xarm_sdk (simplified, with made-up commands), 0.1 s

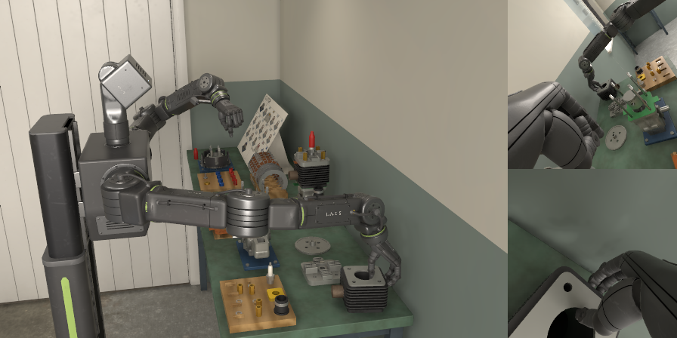R 676 -308 73, -27 4 -96, 95 -15 -27, 20, tips 14 26 104, 19 58 105, 4 59 104, -10 58 102, -23 57 91. L 388 240 312, 12 -29 -95, -36 88 -31, 0, tips 18 -37 67, 14 -40 105, 5 -37 62, -9 -34 56, -19 -32 50. Base. Camera 182 -1382 776, 16 93 -34, 98 -17 -2
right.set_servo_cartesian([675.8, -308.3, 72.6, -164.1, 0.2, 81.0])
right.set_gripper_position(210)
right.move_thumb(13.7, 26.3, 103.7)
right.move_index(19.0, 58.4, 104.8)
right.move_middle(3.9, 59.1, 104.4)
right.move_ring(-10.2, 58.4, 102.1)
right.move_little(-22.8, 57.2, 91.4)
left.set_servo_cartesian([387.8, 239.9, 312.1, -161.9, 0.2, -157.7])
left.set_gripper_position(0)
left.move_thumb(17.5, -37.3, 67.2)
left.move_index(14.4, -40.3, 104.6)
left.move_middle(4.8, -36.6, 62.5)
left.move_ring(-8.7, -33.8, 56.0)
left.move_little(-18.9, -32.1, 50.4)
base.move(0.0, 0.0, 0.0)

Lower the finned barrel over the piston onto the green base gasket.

right.set_servo_cartesian([675.8, -307.9, 76.8, -163.8, 0.1, 80.9])
right.set_gripper_position(55)
right.move_thumb(21.9, 73.3, 66.0)
right.move_index(16.7, 27.7, 90.8)
right.move_middle(3.8, 42.2, 98.3)
right.move_ring(-9.7, 49.3, 99.5)
right.move_little(-22.9, 54.2, 91.6)
left.set_servo_cartesian([388.1, 240.2, 311.9, -161.9, 0.2, -157.7])
left.move_thumb(17.5, -37.5, 67.7)
left.move_index(14.0, -40.7, 104.8)
left.move_middle(4.8, -36.6, 62.4)
left.move_ring(-8.7, -33.8, 55.9)
left.move_little(-18.9, -32.1, 50.3)
